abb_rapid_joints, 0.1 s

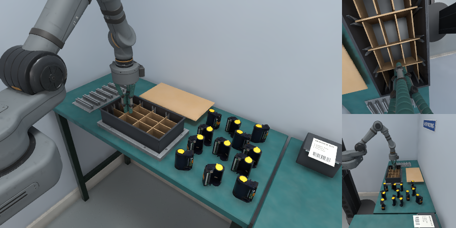R joints -19 10 41 117 -7 26 64, 540 105 73, 0 0 -100, -87 -49 0, 7. Torso joints 799. Base. Camera -11 -466 613, 68 45 -58, 57 -82 4
MoveAbsJ [-18.9,9.5,40.8,116.8,-6.5,25.6,63.6], vmax, fine, tool0;
g_MoveTo 7.2;
Set_torso [798.7];
Set_base [0.0,0.0,0.0];

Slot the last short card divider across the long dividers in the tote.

g_MoveTo 17.4;
